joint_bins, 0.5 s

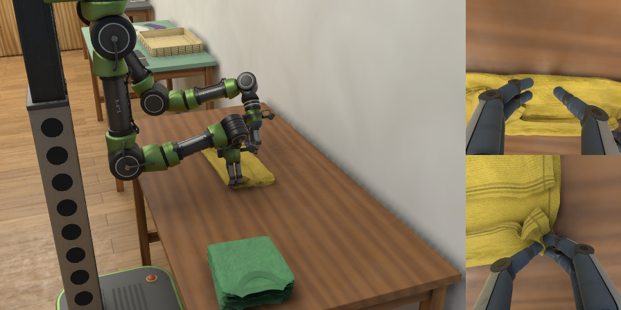R joints 3 -7 112 41 -100 98, 429 -166 20, 5 0 -100, -4 -100 0, 0, tips 0 -9 145, 12 8 146, -12 7 147. L joints -17 21 83 38 -92 112, 564 6 52, -2 0 -100, -1 -100 0, 32, tips 0 25 146, 12 -24 146, -12 -24 147. Torso joints 625. Base. Camera -49 -1675 876, 27 86 -43, 95 -31 -3

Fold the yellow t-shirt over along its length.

128 128 128 128 128 128 0 128 128 128 128 128 128 128 128 128 103 147 100 124 145 144 65 128 128 128 128 128 128 128 128 128 128 128 128 128
